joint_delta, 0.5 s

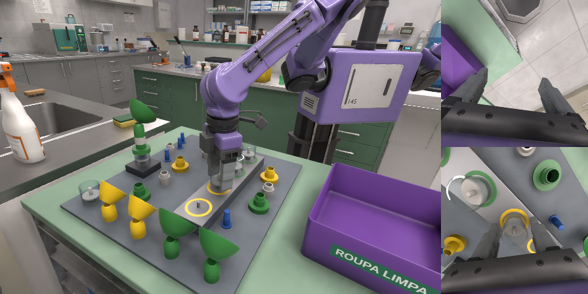R joints 137 4 -57 105 60 -63 14, 360 -565 67, 0 -1 -100, 97 25 0, 56. L joints 152 13 56 91 1 -100 86, 423 18 283, 0 0 -100, 0 100 0, 94. Torso joints 732. Base. Camera 810 -666 371, -88 19 -44, 20 98 4

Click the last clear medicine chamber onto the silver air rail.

R527485479490486454531500 L500501500502499501500500 B500500500
